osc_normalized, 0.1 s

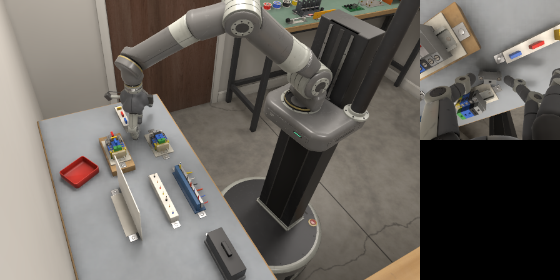R 553 -340 943, 0 0 -100, -64 -77 0, 61, tips 0 -43 176, 30 125 157, 0 41 178, -30 125 157. Camera 983 539 1831, -49 -53 -70, -79 61 9

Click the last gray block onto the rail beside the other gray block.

[0.004, 0.002, -0.023, 0.000, 0.000, 0.000, 0.45, 0.000, 0.015, -0.006, 0.000, -0.025, 0.014, 0.000, -0.041, -0.012, 0.000, -0.023, 0.017]
